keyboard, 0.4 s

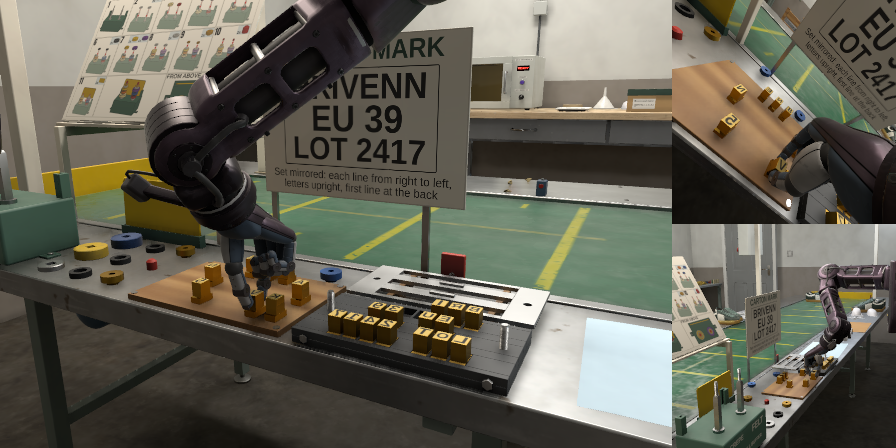R -93 219 557, 1 100 -1, 50 1 87, 5, tips 13 26 104, 13 51 105, 6 37 60, -8 34 54, -18 33 48. Base. Camera 242, 0 24 97, 100 1 0

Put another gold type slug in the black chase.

> d1 r29 x5 thumb 0 1 0 index 0 -1 0 middle 0 0 -2 ring 0 0 -2 little 1 0 -1
